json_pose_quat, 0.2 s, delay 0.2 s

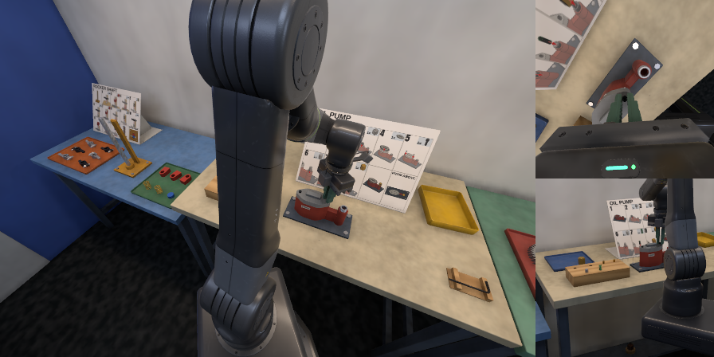R 280 -318 975, 0 0 -100, -99 -10 0, 9. Camera -90 -22 1477, 70 -18 -69, -25 -97 0
{"arm": {"position": [0.280, -0.318, 0.975], "rotation": [0.001, -0.743, 0.669, 0.001], "gripper": 0.009}}

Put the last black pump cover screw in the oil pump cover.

{"arm": {"position": [0.280, -0.319, 0.975], "rotation": [0.002, -0.373, 0.928, 0.001], "gripper": 0.006}}
